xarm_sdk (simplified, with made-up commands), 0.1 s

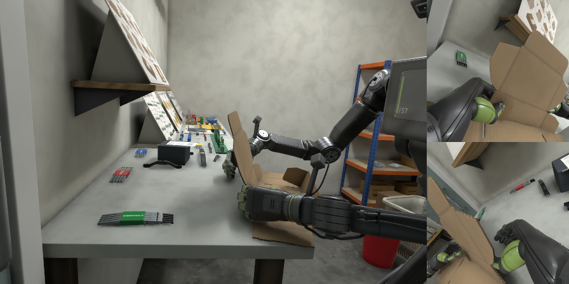R 571 -98 901, -3 94 -33, 99 -1 -12, 34, tips 14 24 124, 21 72 125, 4 75 125, -13 77 122, -27 76 109. L 567 83 886, 2 -95 -31, -100 1 -8, 0, tips 23 -47 120, 22 -62 126, 5 -57 125, -12 -57 120, -21 -57 108. Base. Camera 722 729 1144, -7 -98 -19, -100 6 5
right.set_servo_cartesian([571.1, -97.6, 900.7, -159.5, -69.4, 70.3])
right.set_gripper_position(305)
right.move_thumb(13.8, 24.0, 123.8)
right.move_index(21.0, 72.3, 125.1)
right.move_middle(4.0, 74.6, 125.2)
right.move_ring(-12.5, 76.6, 122.0)
right.move_little(-27.4, 75.8, 109.2)
left.set_servo_cartesian([566.8, 82.9, 886.4, -165.5, -71.2, -104.2])
left.set_gripper_position(0)
left.move_thumb(22.8, -46.5, 119.7)
left.move_index(21.7, -62.5, 125.7)
left.move_middle(5.4, -57.2, 125.1)
left.move_ring(-12.2, -56.9, 119.9)
left.move_little(-20.9, -56.9, 108.1)
base.move(0.0, 0.0, 0.0)

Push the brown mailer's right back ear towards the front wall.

right.set_servo_cartesian([568.2, -93.4, 901.0, -157.5, -69.5, 68.4])
right.set_gripper_position(257)
right.move_thumb(14.8, 26.0, 123.8)
right.move_index(21.0, 68.3, 125.1)
right.move_middle(4.0, 69.6, 125.2)
right.move_ring(-12.5, 70.6, 122.0)
right.move_little(-27.4, 70.8, 109.2)
left.set_servo_cartesian([564.9, 81.1, 871.2, -169.7, -71.5, -99.2])
left.move_thumb(19.8, -69.6, 106.2)
left.move_index(20.2, -41.7, 116.5)
left.move_middle(5.2, -46.8, 119.8)
left.move_ring(-12.2, -55.9, 119.5)
left.move_little(-27.3, -55.6, 108.5)
base.move(0.1, 0.0, 0.0)
